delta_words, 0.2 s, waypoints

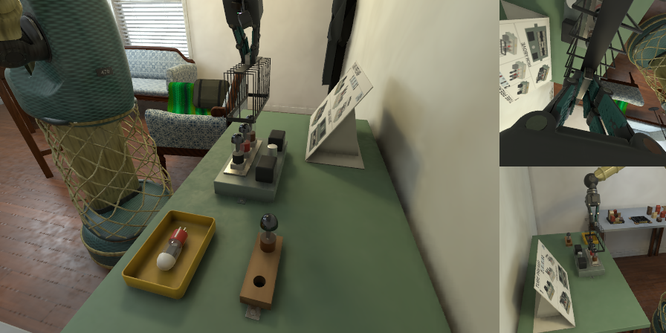R 0 94 717, 12 88 46, -97 0 24, 14. Camera 440, 0 54 84, 100 0 0

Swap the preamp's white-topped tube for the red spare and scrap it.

R left 14 down 25 near 38 tipaway 0 close 14
